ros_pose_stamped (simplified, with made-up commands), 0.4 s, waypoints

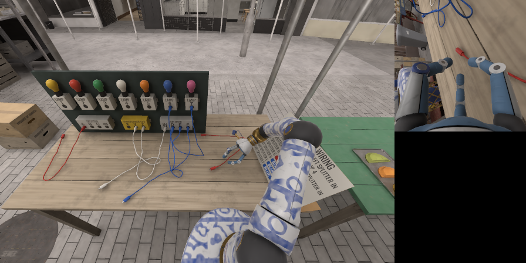R 503 -15 71, -25 76 -60, 18 -57 -80, 35, tips 0 -26 147, 22 13 147, -22 13 147. Base. Head 0 46. Camera 21 151 775, 70 0 -72, 0 -100 0
pose: {position: {x: 0.5032, y: -0.0145, z: 0.0712}, orientation: {x: -0.884, y: -0.137, z: 0.073, w: 0.441}}
gripper: {position: 0.0353}
thumb: {thumb_x: 0.0000, thumb_y: -0.0256, thumb_z: 0.1467}
index: {index_x: 0.0221, index_y: 0.0128, index_z: 0.1465}
middle: {middle_x: -0.0223, middle_y: 0.0131, middle_z: 0.1471}
base: {forward: 0.0000, left: 0.0000, turn_left: 0.000}
head: {pan: 0.001, tilt: 0.799}

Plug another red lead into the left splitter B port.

pose: {position: {x: 0.4868, y: 0.0327, z: 0.0466}, orientation: {x: -0.861, y: -0.181, z: 0.100, w: 0.465}}
gripper: {position: 0.0356}
thumb: {thumb_x: 0.0000, thumb_y: -0.0256, thumb_z: 0.1468}
index: {index_x: 0.0222, index_y: 0.0128, index_z: 0.1468}
middle: {middle_x: -0.0224, middle_y: 0.0136, middle_z: 0.1474}
base: {forward: 0.0001, left: -0.0002, turn_left: 0.000}
